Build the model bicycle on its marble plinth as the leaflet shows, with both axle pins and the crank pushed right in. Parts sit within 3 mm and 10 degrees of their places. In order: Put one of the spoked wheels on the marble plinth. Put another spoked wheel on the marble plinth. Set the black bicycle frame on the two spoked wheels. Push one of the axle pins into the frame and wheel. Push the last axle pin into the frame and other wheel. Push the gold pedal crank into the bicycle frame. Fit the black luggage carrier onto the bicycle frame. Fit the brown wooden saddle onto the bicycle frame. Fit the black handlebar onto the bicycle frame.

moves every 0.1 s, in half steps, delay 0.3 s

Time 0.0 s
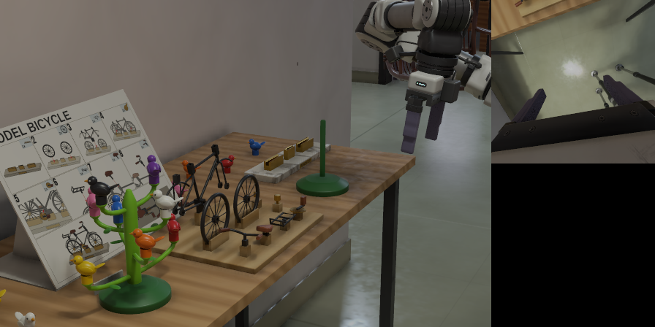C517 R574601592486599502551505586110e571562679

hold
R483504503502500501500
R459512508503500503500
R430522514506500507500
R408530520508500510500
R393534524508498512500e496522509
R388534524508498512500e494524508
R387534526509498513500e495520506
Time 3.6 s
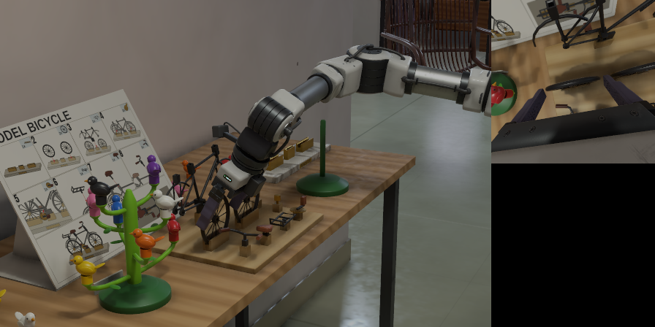C517 R483643616456586524548500588110e562584675

hold
R499498502500500500460
R499500502500500500460
R500500500500500500460
hold
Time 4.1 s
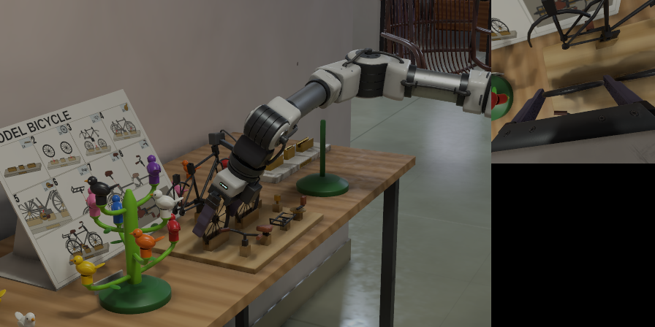C517 R482645616456586524548500588110e562585675

R500500500500500500490
R500500500500500500490
R498500499500500500490
hold
hold
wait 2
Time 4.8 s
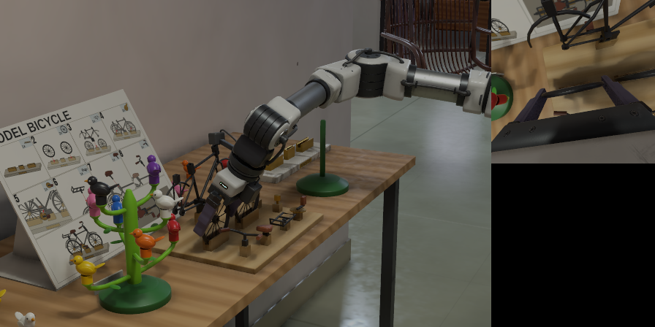C517 R482645616456586524548500588103e562585674

hold
R500480500
R500456500
R500436500
R499426502
R495412502
R494404504
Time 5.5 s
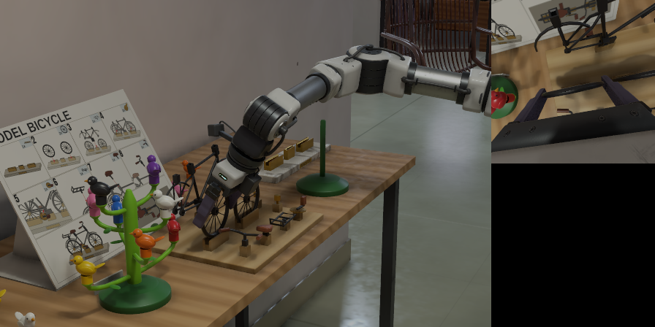C517 R482637616456586524548500588103e563582674

R498418519
R505442537
R517464569
R531478591
R540488606500502500500
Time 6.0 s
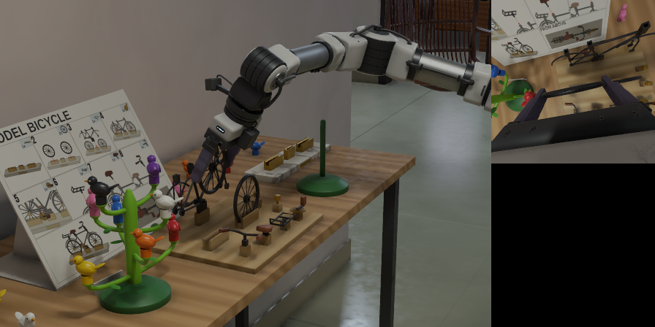C517 R481617620456586524548500588103e566572676

R544494608e555498593
R544500608e560504591
R544502608
R542504607
R542504607
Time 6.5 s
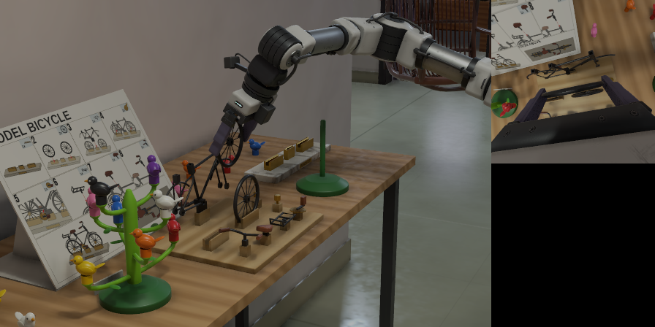C517 R491614646456586524548500588103e579570699

R540506606
R539508608500502500500
R536512609
R534512610
R529514610
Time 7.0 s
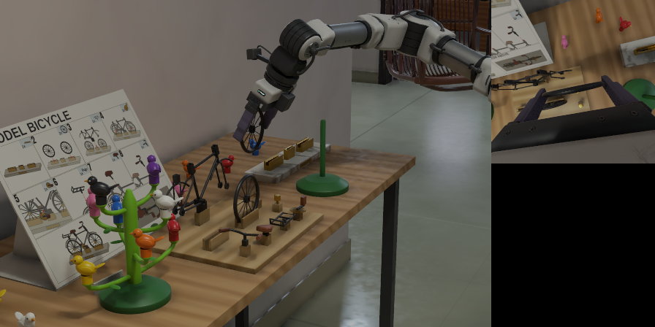C517 R502615674456586525549500587103e598571718

R525518610
R520522610500502500500
R519526609
R514528610
R512530609
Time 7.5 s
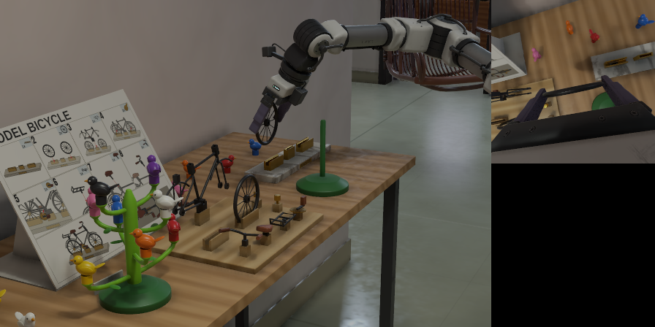C517 R510620703457587525549500587103e617577729

R511532602
R511532588
R508528561
R502522534
R501518513
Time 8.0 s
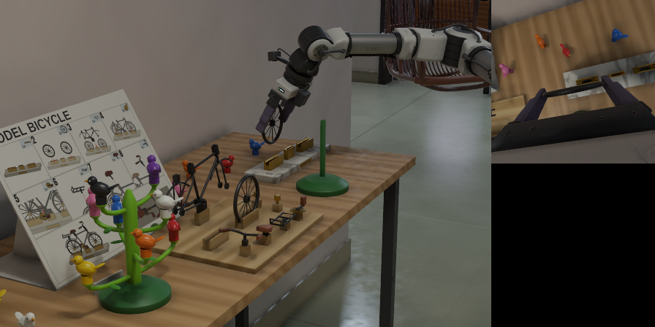C517 R513628730457587525550500587103e628584734

R500514504
R500508500
hold
R501500498
hold
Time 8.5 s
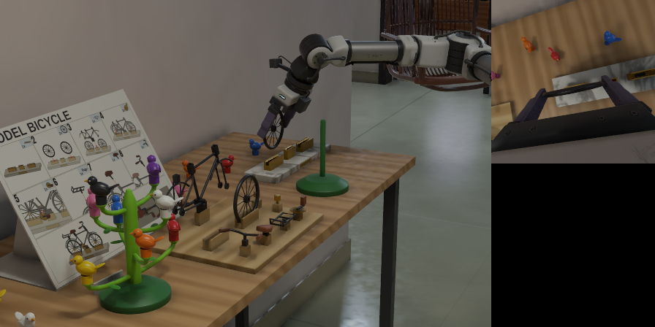C517 R514632735457587525550499587103e629587734

hold
R500500500
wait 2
R499508502
R499516502498500499500
R499520502
R500520500501498498500
R500518500
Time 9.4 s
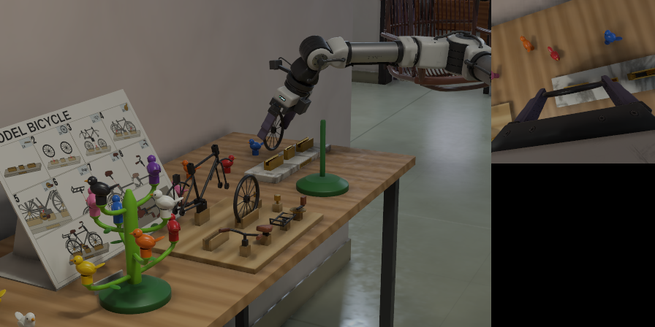C517 R513634735457587525550500587103e629587734

R500518500
R500518500
R500520500
R500522500
R500522500
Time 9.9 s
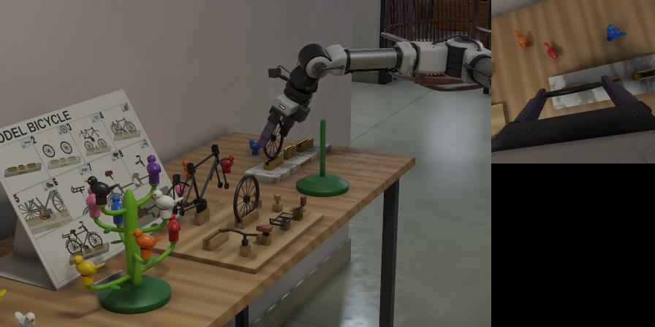C517 R513639735458587525549499587103e628590735

R500514500
R500506500
R500502500
R500502500
hold
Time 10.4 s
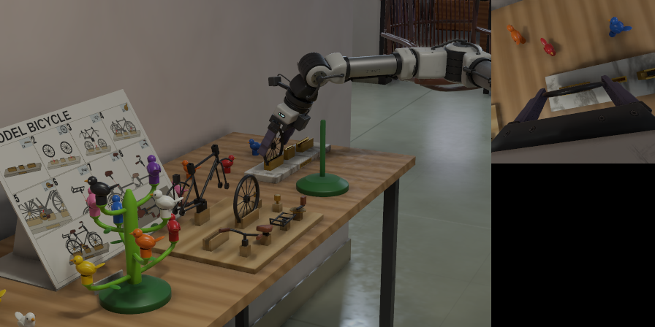C517 R513643735458587525549499587103e628592735

hold
R500502500500500500510
hold
hold
hold
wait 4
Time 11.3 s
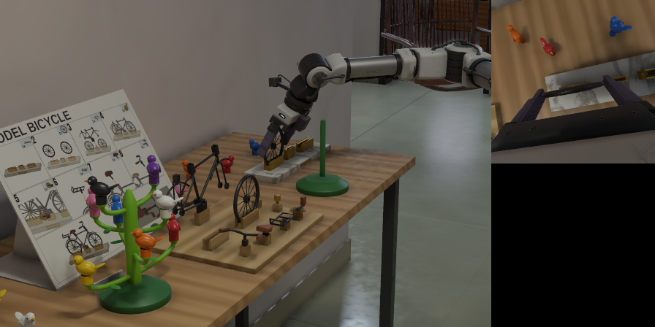C517 R513644735457587525549499587110e629592735

R511478494
R520458485
R522442466501500503500
R515442443504500506500
R503450420505500509500
R495460405505500509500
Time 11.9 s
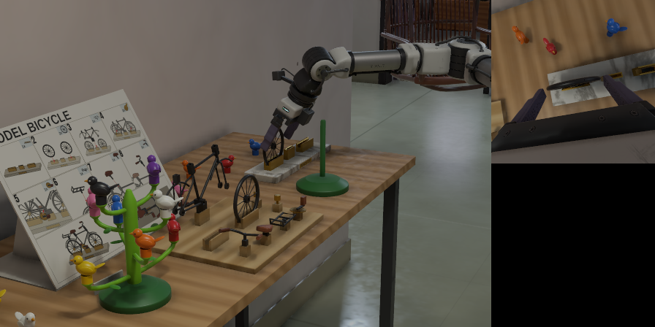C517 R517636732457587525549499587110e631588735

R487468398504500511500
R483472396506500511500
R482476395507498510500
R482478393505498509500
R484480394504500511500
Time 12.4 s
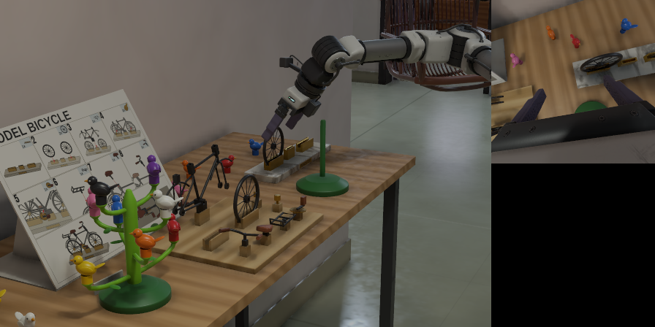C517 R515626708449581529549500587110e626581733

R487482393504500511500
R491488395507500510500
R496500393507498510500
R498514394505498509500
R497524395504500511500
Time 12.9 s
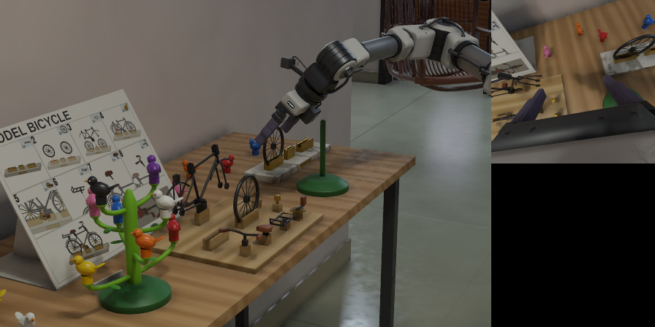C517 R511621680442575533549500587110e609576726

R497528395504500511500
R496534397507500510500
R491540404507498510500
R481544415505498509500
R475544445503500508500
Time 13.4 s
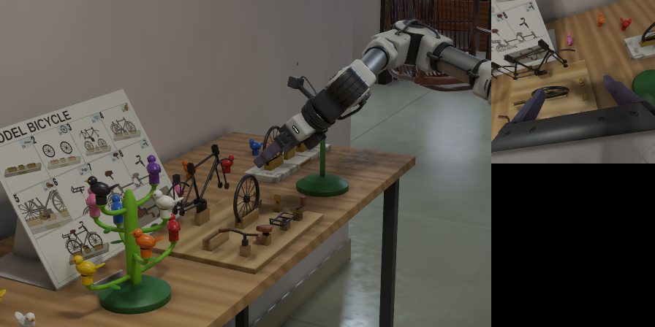C517 R510627652435567536548500588110e588577712

R469540475502500505500
R475530497
R482518505
R491508505
hold
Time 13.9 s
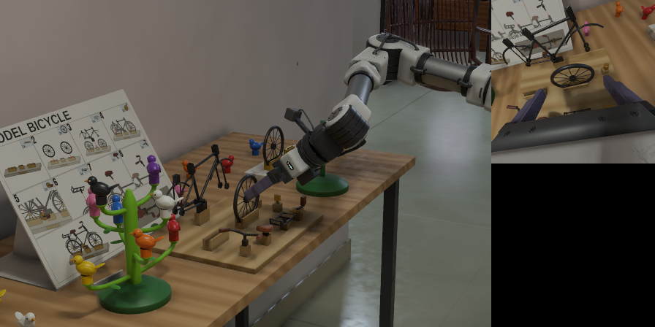C517 R504637640431562538548500588110e577582701

R500500500
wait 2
R490510507501500503500
R479520512
R476524515500498500500
R476522513
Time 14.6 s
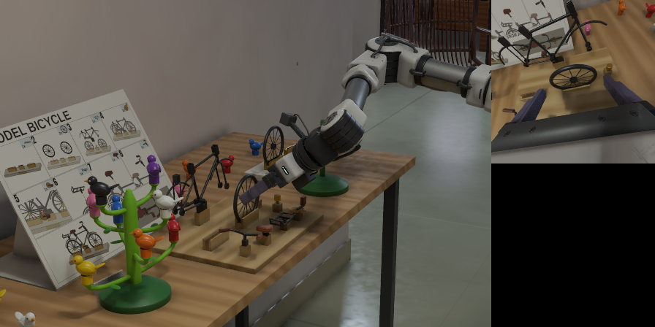C517 R503638640431562537547500588110e576584701

R479520512500500500500
R482516510
R491510505
hold
R500500500
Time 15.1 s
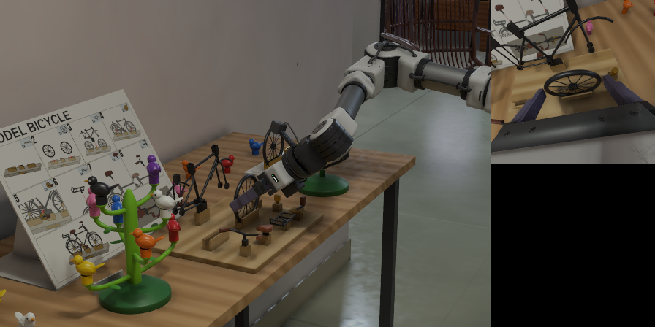C517 R497644644430561537547500588110e576587702

R500500500500500500460
R500500500500500500460
R500500500500500500460
R500500500500500500460
R500500500500500500490
R500500500500500500490
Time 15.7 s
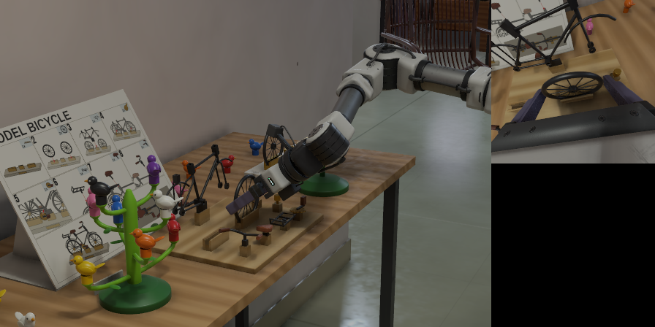C517 R496645644430561537547500588104e576587702

R500500500500500500490
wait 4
R500478500
R501460503
R503452512
R508458526
R518460552
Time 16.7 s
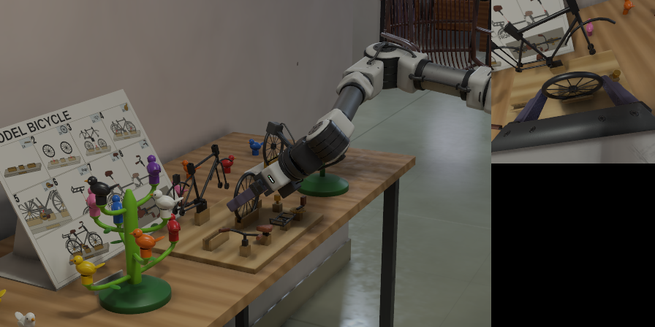C517 R496641644430561537547500588103e577585702

R525460575
R531460591e577468563
R534462594e586468563
R537466598e592474559
R536470600
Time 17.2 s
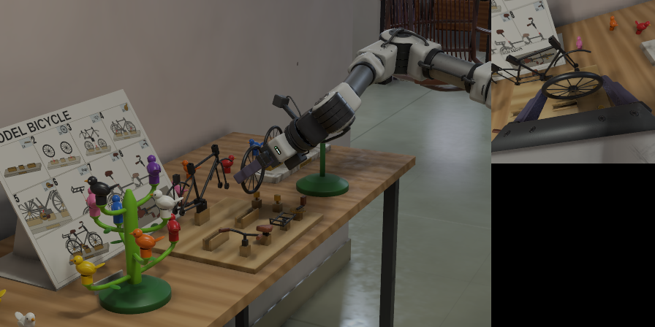C517 R501630659430562537547500588103e590578714

R538474601500502500500
R538476601
R537478602e604490538
R539482603e605492530
R540484601e605498525
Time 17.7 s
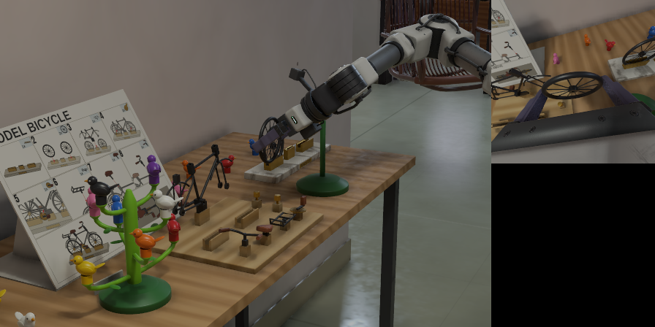C517 R511622685431562537548500588103e615574728

R540488601e599504519
R540490601e595504512
R539492603e590504505
R536496604502502501500e582506502
R534500605e571510499
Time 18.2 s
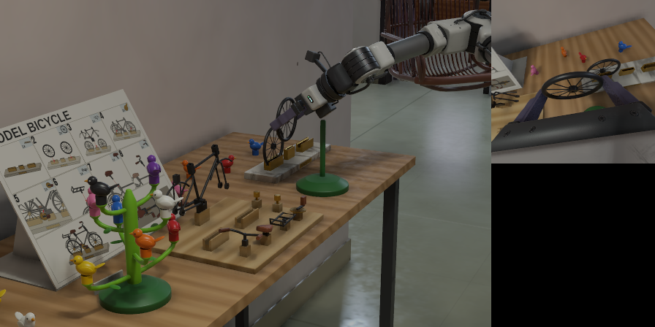C517 R522619712431562538548500588103e642574734

R529506605e563512498
R527510606e550512496
R522518607e540516498
R518524605e529520500
R515532603500502500500e519524502
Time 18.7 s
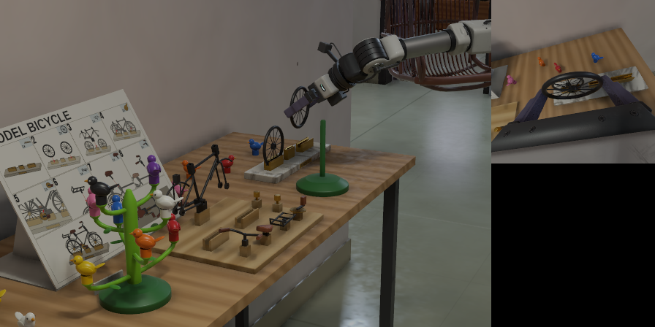C517 R530619740431562538548499588103e660576733

R511536602e507524503
R509536592
R507534578
R505530553
R503522528
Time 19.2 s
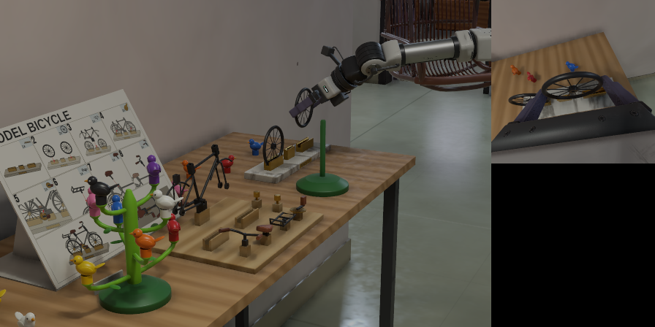C517 R534627766432562539549499587103e664582734

R500518509
R499516502
hold
hold
hold
